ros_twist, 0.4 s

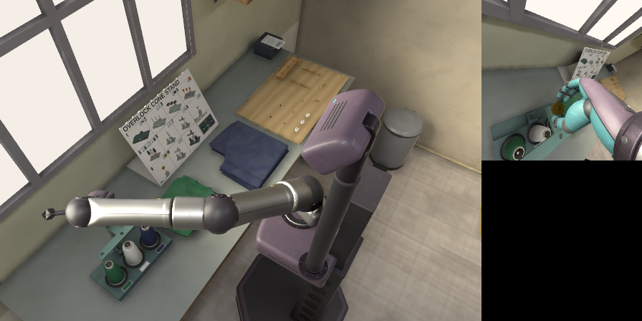R 570 391 274, -1 1 -100, 64 -77 -2, 40, tips 16 19 124, 25 73 125, 4 75 126, -10 41 59, -22 40 54. Base. Camera -122 676 1363, 32 -51 -79, -84 -54 1

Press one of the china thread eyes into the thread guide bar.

twist: {linear: {x: -0.001, y: 0.001, z: 0.045}, angular: {x: 0.00, y: 0.00, z: 0.00}}
gripper: {position: 0.038}
thumb: {thumb_x: -0.002, thumb_y: 0.004, thumb_z: 0.002}
index: {index_x: -0.003, index_y: -0.004, index_z: 0.001}
middle: {middle_x: 0.001, middle_y: -0.003, middle_z: 0.000}
ring: {ring_x: 0.000, ring_y: -0.003, ring_z: 0.011}
little: {little_x: 0.000, little_y: -0.003, little_z: 0.008}
cmd_vel: {linear: {x: 0.000, y: 0.000}, angular: {z: 0.000}}
